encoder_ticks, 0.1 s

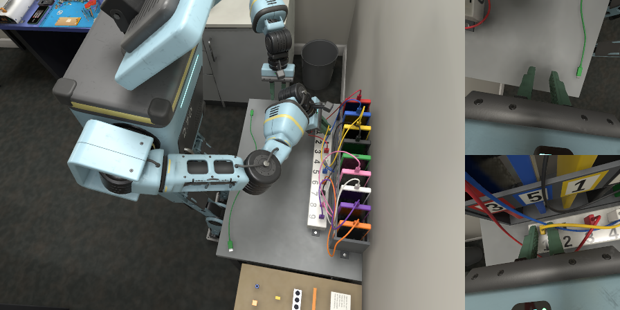R joints 77 -11 -95 70 30 -80 90, 488 140 62, 58 0 -82, 0 -100 0, 17. L joints 89 73 -104 132 78 -54 -32, 303 245 94, 1 -34 -94, -100 0 -1, 26. Torso joints 492. Base. Camera 430 -486 1025, -23 44 -87, 97 20 -16
2929,1922,964,2848,2389,1138,3072,17,3060,2878,861,3546,2932,1428,1687,26,492,0,0,2048

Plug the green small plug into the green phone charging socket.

2937,1930,971,2885,2387,1110,3081,17,3063,2860,859,3558,2901,1392,1732,19,492,0,0,2048
